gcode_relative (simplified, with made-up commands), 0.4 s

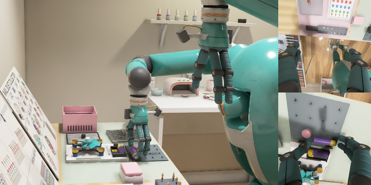R 436 -105 37, 0 -1 -100, -19 98 -1, 71, tips 0 -45 146, 12 43 147, -12 44 147. L 383 302 318, 0 0 -100, 0 -100 0, 126, tips 0 75 145, 12 -74 147, -12 -74 147. Base. Camera 746 1070 481, -25 -95 -21, -97 25 4

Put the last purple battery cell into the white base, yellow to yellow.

T1 G91 G1 X0.0 Y0.0 Z-9.9 A0.0 B0.0 C0.0 S71.3
